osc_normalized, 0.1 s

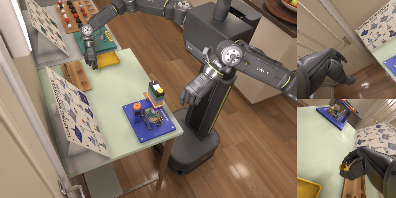R 520 -394 76, 0 0 -100, 36 93 0, 18, tips 13 23 104, 21 54 105, 6 54 105, -8 34 50, -18 33 45. L 471 279 420, 0 0 -100, -100 4 0, 33, tips 13 -8 105, 12 -70 105, 5 -37 62, -9 -34 56, -18 -33 50. Base. Camera 926 606 1046, -41 -50 -76, -81 58 6

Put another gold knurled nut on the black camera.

[-0.031, 0.119, 0.068, -0.004, -0.002, 0.096, 0.91, 0.000, 0.000, 0.000, 0.000, 0.000, 0.000, 0.000, 0.000, 0.000, 0.000, 0.000, 0.000, 0.000, 0.000, 0.000, 0.000, 0.000, 0.000, 0.000, 0.000, 0.000, 0.19, 0.000, 0.000, 0.000, 0.000, 0.000, 0.000, 0.000, 0.000, 0.000, 0.000, 0.000, 0.000, 0.000, 0.000, 0.000, 0.000, 0.000, 0.000]
